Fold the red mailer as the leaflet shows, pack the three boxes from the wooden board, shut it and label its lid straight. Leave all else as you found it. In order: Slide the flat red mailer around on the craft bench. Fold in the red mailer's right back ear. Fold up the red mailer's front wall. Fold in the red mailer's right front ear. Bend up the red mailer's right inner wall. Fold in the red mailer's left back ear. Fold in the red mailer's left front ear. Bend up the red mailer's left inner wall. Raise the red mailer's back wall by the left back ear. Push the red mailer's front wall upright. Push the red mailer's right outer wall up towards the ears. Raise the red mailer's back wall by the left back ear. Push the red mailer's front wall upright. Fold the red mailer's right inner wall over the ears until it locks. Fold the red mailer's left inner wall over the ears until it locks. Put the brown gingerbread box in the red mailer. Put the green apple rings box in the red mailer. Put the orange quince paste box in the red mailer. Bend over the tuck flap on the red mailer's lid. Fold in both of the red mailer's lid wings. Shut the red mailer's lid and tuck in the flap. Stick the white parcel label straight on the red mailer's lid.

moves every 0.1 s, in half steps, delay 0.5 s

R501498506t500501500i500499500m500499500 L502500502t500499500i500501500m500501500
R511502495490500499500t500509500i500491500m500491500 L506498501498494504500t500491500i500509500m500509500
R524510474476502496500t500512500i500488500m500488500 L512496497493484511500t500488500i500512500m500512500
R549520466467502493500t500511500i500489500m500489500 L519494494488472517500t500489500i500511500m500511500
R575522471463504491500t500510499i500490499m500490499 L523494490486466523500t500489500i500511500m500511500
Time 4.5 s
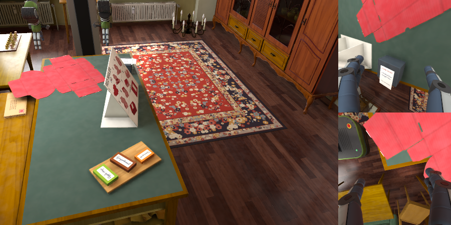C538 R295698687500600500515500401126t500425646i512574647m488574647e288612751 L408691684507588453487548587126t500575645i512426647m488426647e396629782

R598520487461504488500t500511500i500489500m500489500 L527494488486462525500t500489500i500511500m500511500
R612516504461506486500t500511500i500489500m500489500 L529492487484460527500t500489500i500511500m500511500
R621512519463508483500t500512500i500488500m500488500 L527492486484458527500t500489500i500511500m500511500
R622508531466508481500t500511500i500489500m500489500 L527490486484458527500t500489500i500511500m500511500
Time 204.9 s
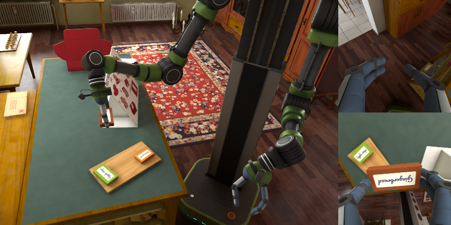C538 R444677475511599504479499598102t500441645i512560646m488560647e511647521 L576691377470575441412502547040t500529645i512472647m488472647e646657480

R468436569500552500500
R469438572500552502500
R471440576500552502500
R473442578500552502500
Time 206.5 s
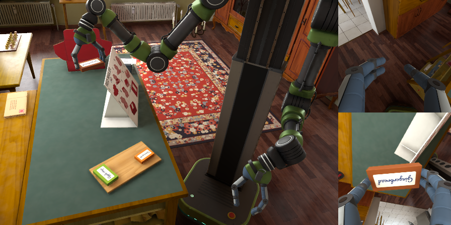C538 R422638521507599490582500558102t500441645i512560646m488560647e496640537 L576691377470575441412502547040t500529645i512472647m488472647e646657480

hold
hold
hold
hold
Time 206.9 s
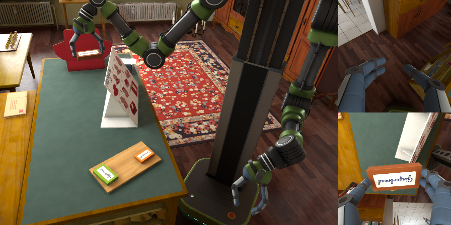C538 R419633530505599488591500542102t500441645i512560646m488560647e494638540 L576691377470575441412502547040t500529645i512472647m488472647e646657480

hold
R506498501
hold
hold
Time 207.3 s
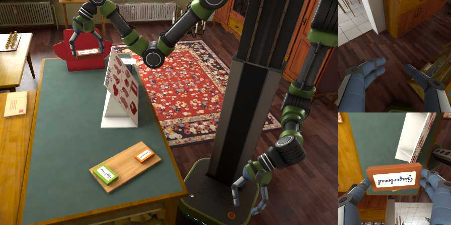C538 R419633530505599489592500540102t500441645i512560646m488560647e494638540 L576691377470575441412502547040t500529645i512472647m488472647e646657479

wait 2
B499499500
B495495499
B490488498
B484482496
B478476495
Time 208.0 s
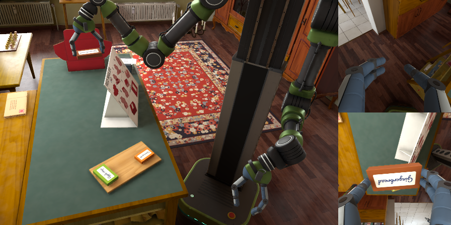C538 R419633530505599489592500540102t500441645i512560646m488560647e494638540 L576691377470575441412502547040t500529645i512472647m488472647e646657480

B473470494
B468464493
B464460492
B461456491
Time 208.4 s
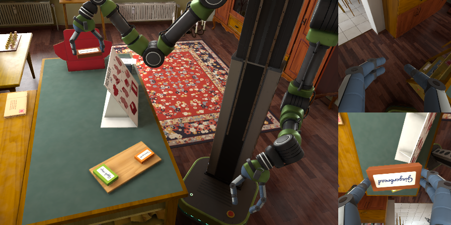C538 R418632535505599489592500540102t500441645i512560646m488560647e492638546 L573691382470575441412502547040t500529645i512472647m488472647e644657485

B458453490
B455450489
B452448489
B450445489
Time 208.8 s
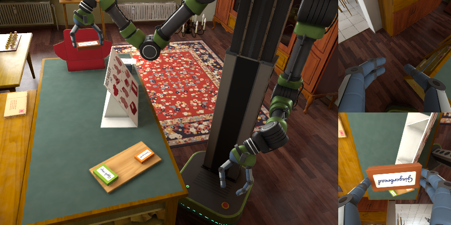C538 R412633558505599489593500538102t500441645i512560646m488560647e487638566 L565691401469575441413502549040t500529645i512472647m488472647e637657502

B449444489
B450444488
B450445488
B451446489
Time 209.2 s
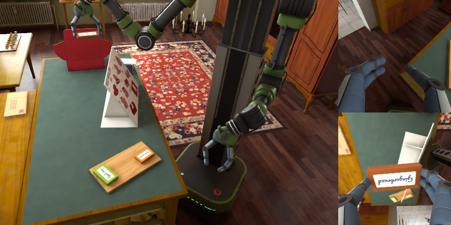C538 R404633590504599489594500535102t500441645i512560646m488560647e479638596 L552691428467575442414502552040t500529645i512472647m488472647e628657527

B453448490
B456451490
B459454490
B462458491
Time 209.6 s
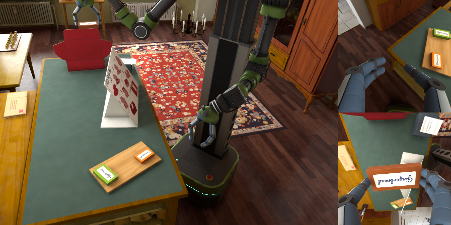C538 R398633622504599488595500532102t500441645i512560646m488560647e474638621 L541691457465575443416502554040t500529645i512472647m488472647e621657549

B464460493
B469466494
B475472494
B481478495
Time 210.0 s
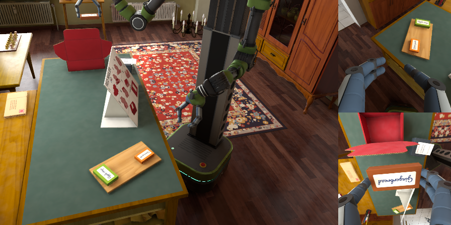C538 R392633658504599488596500529102t500441645i512560646m488560647e467638659 L529691488463575444418502557040t500529645i512472647m488472647e611657581

B487485496
B493492498
R501500488
hold
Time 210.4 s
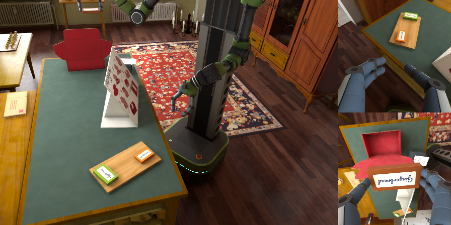C538 R389632682503599488596500527102t500441645i512560646m488560647e464638683 L523690509462574445419502559040t500529645i512472647m488472647e608657602

hold
hold
hold
hold
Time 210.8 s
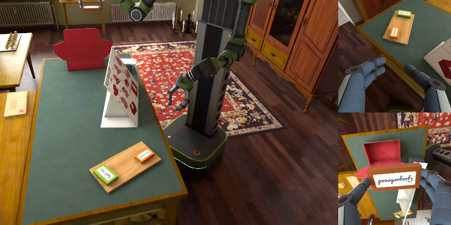C538 R388632687503599489596500527102t500441645i512560646m488560647e463638688 L521691514462575446419502559040t500529645i512472647m488472647e605657607

hold
hold
hold
hold
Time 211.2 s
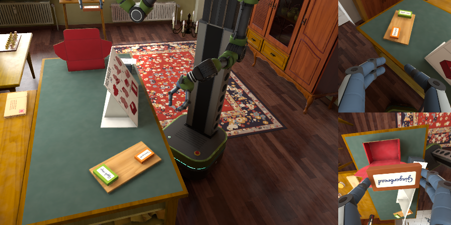C538 R388632687503599489596500527102t500441645i512560646m488560647e463638689 L521691514462575446419502559040t500529645i512472647m488472647e606657607

hold
R496534502
R492564495 L500500504
R489588489500498500500
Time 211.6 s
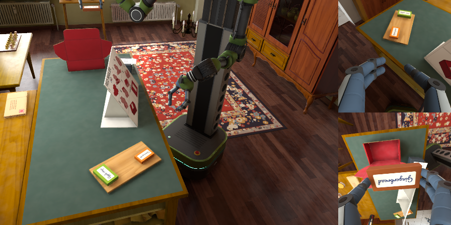C538 R388632688503599489596500527102t500441645i512560646m488560647e463638689 L521691514462575446419502559040t500529645i512472647m488472647e606657607

R487596487 L500500502
R485608485
R486622483
R486622483
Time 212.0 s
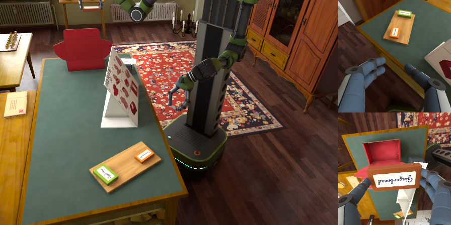C538 R388636687503599488596500527102t500441645i512560646m488560647e465639688 L521691514462575446419502559040t500529645i512472647m488472647e606657607

R485614485
R485616485
R486626483
R484636480
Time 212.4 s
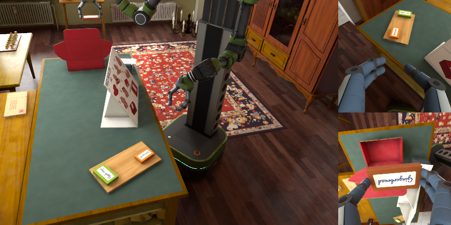C538 R386649685503599489596500527102t500441645i512560646m488560647e469642686 L521691514462575446419502559040t500529645i512472647m488472647e606657607

R484640478
R484628480
R488614483
R487604485
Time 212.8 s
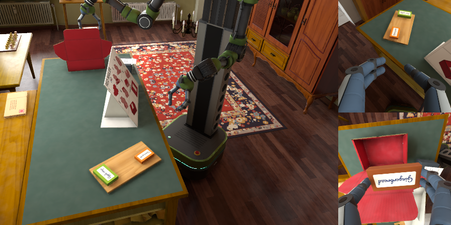C538 R383670682504599489596500528102t500441645i512560646m488560647e477647683 L521691514462575446419502559040t500529645i512472647m488472647e606657607

R489596487
R493572489
hold
R498518500
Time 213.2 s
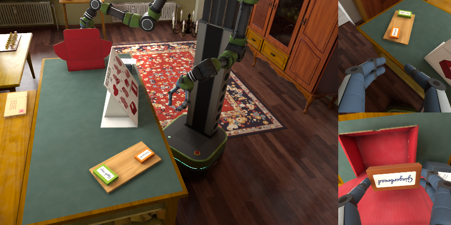C538 R381690678504599489596499528102t500441645i512560646m488560647e480649681 L521691514462575446419502559040t500529645i512472647m488472647e606657607

hold
hold
hold
hold
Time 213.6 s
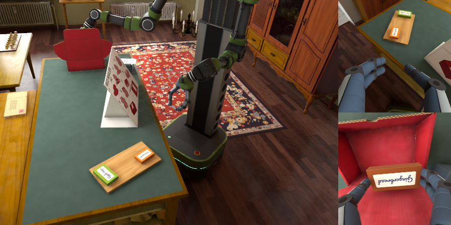C538 R379702676504599489596500528102t500441645i512560646m488560647e480649680 L521691514462575446419502559040t500529645i512472647m488472647e606657607

hold
R498504504
R495506506 L497502506
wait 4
R498526504
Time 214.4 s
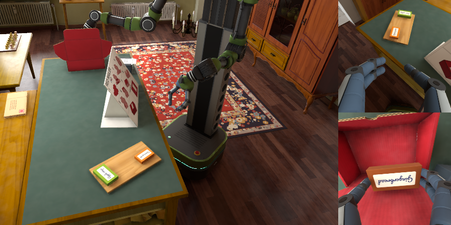C538 R379703676503599489596500527102t500441645i512560646m488560647e480649680 L521691514462575446419502559040t500529645i512472647m488472647e606657607

R497552506
R497576506
R500584504
R500586504i500490501m500491501
R502584502
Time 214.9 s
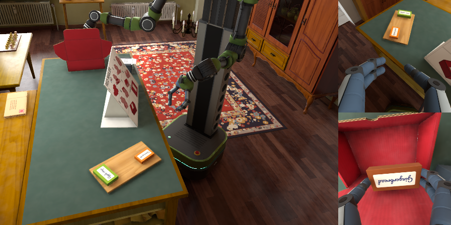C538 R379703676503599489596500527102t500441645i512560646m488560647e479649680 L521691514462575446419502559040t500529645i512472647m488472647e606657607

R500570502
R500552502
R500538504
R500530504
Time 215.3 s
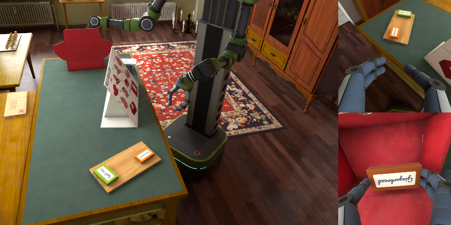C538 R378713676504599489596500527102t500441645i512560646m488560647e478648680 L521691514462575446419502559040t500529645i512472647m488472647e606657607

R500522504
hold
hold
hold
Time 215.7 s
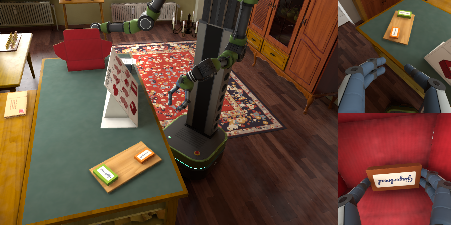C538 R378724676503599489596500527102t500441645i512560646m488560647e476647680 L521691514462575446419502559040t500529645i512472647m488472647e606657607

hold
Rt500505501i500495501m500495501 L505502494506492499500t500508500i500491499m500492500
Rt500501500i500500501m500500501 L512504483514484499500t500517500i500483499m500483500
Rt500499500i500502500m500502500 L518506474522474498500t500524500i500476500m500476500
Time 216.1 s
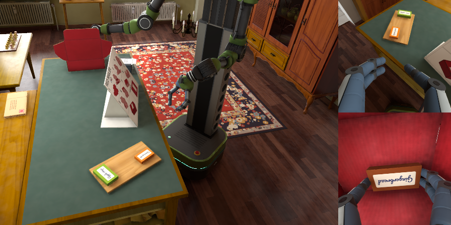C538 R378726676503599489596500527102t500441645i512560646m488560647e476647681 L521691514462575446419502559040t500529645i512472647m488472647e606657607

R500504502t500497500i500502500m500503500 L521508468528470497500t500527500i500473500m500473500
Rt500496500i500503500m500503500 L523508464530468497500t500523500i500476500m500476500
R500500502t500494500i500504500m500504500 L524508462530468497500
R500478504t500496500i500502500m500502500 L524508462530466497500m500492499
R500452504 L526508462530466497500
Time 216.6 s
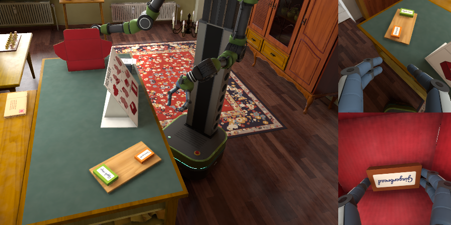C538 R378726676503599489596500527105t500440645i512562647m488562647e476647681 L522691512465578448416499554069t500544646i512458647m488458647e605657606

R500418504 L524508462531466495500t500501500
R503394506t500501500 L526508462531466495500
R518384518498502500500 L524508462530466497500
R541388534498504498500 L526508462530466497500
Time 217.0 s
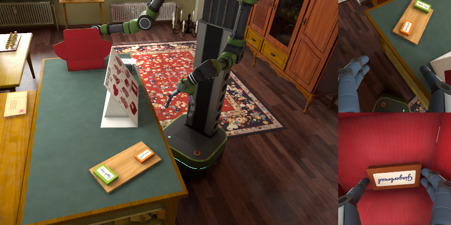C538 R378726676503599489596500527114t500434645i512565646m488565647e476647680 L525693507474585455409493540113t500566646i512435647m488435647e602657601

R569414555500508498500 L526508462530466497500
R592440573500512498500 L526508462530466497500
R607464584500514500500 L526508462530466497500
R614474589500514500500 L526510462530466497500
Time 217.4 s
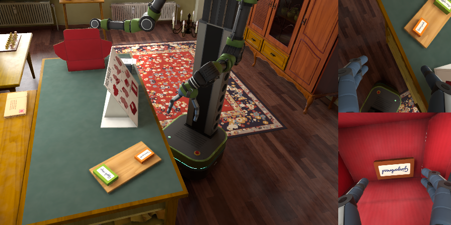C538 R379713676503599489596500527115t500434645i512565646m488566647e478648680 L529694500483593466403490521116t500567646i512434647m488434646e598656594

R616478591500514498500 L526510462530466497500
R614480591500514498500 L526510462530466497500
R614480591498514498500 L524508462528466497500
R612480589500514498500 L524508462528468497500
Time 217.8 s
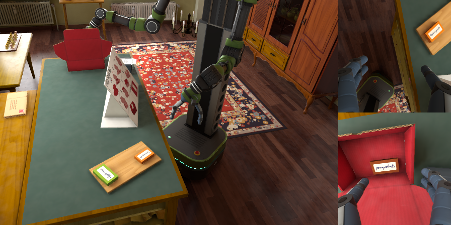C538 R391699686502599488598500522114t500434645i512565646m488566647e491653681 L534696493490598482401490499116t500567646i512434647m488434646e595654584

R605482582500514498500 L521508466526470496500
R590484570500512498500 L521508470524472496500
R562490550 L516504481516480497500
L509502491
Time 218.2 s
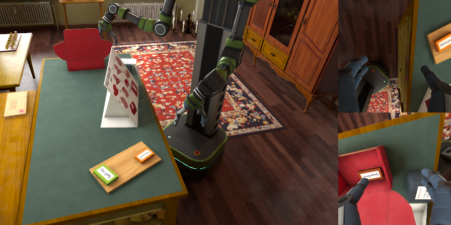C538 R409695700501599488599501514114t500434645i512565646m488566647e505656681 L538698487494600497402494479116t500567646i512434647m488434646e592651575

hold
hold
R500504504
hold
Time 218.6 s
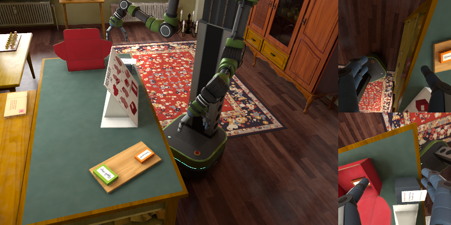C538 R423692710500599488600501508114t500434645i512565646m488566647e512657679 L541699483495599509406499465116t500567646i512434647m488434646e591648569

hold
B500503498
B501508493
B502515487
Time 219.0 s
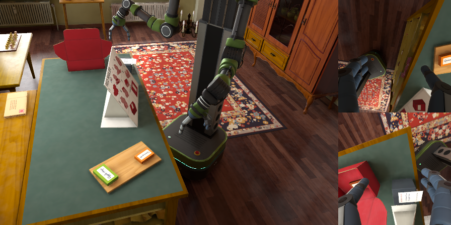C538 R426692712501599488600500507114t500434645i512565646m488566647e514657679 L542699482495599511408500462116t500567646i512434647m488434646e591647566

B503521482
B503527477
B504532472
B505538467
B506543463
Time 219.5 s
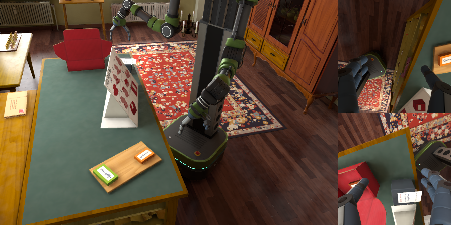C538 R428692713501599488600500506114t500434645i512565646m488566647e515657678 L541699481496599511407500463116t500567646i512434647m488434646e591647565

B506548459
B507552455
B508556451
B509559447
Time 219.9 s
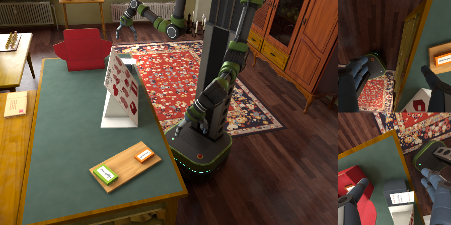C538 R441692714500599488600500499114t500434645i512565646m488566647e524657674 L537699475496599511405500470116t500567646i512434647m488434646e593647557

B509563444
B511568442
B512571440
B512572437
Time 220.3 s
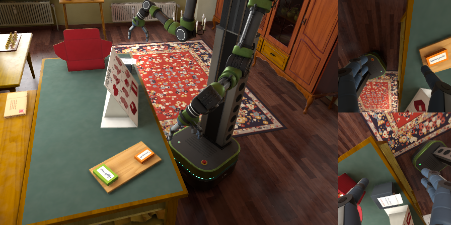C538 R462692716499599488599500487114t500434645i512565646m488566647e539657666 L529699467498599511402500482116t500567646i512434647m488434646e594646541

B511573436
B511574435
B512574435
B512574435
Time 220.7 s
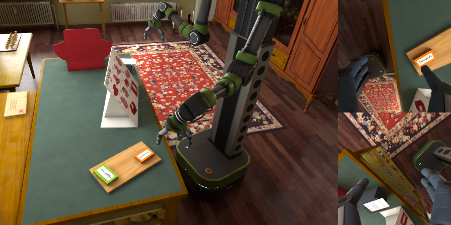C538 R491692713497599488596500471114t500434645i512565646m488566647e559657651 L517699456500599512400500498116t500567646i512434647m488434646e591645518

B512574436
B512573436
B512572437
B511570439
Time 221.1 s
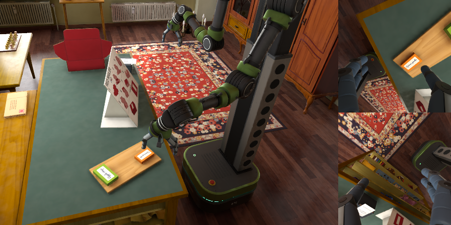C538 R523692704495599489589500454114t500434645i512565646m488566647e578657631 L501699447502599512401500516116t500567646i512434647m488434646e586645494

B510567442
B510564444
B509561447
B509557450
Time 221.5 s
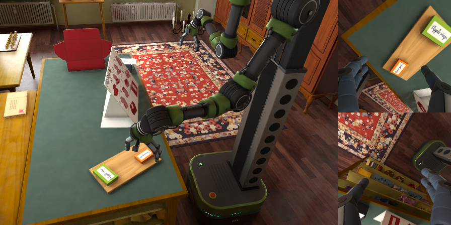C538 R556692687492599491577500437114t500434645i512565646m488566647e597657601 L481699440504599511407500536116t500567646i512434647m488434646e573645466

B508552454
B507548458
B506544462
B505539466
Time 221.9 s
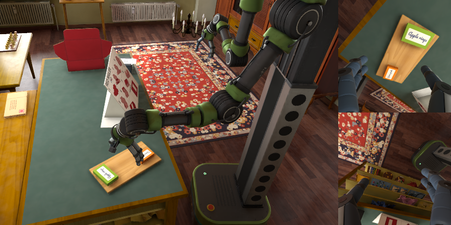C538 R577692672491599492567500426114t500434645i512565646m488566647e604657584 L467699438506599510413500549116t500567646i512434647m488434646e563645453

B504533471
B503527477
B502521482
B502515487
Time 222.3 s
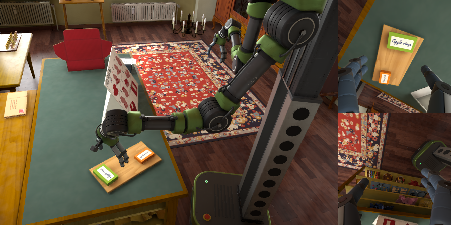C538 R593692655490599493557500418114t500434645i512565646m488566647e608657564 L454699438507599510420500560116t500567646i512434647m488434646e551645440

B501509492
hold
hold
hold
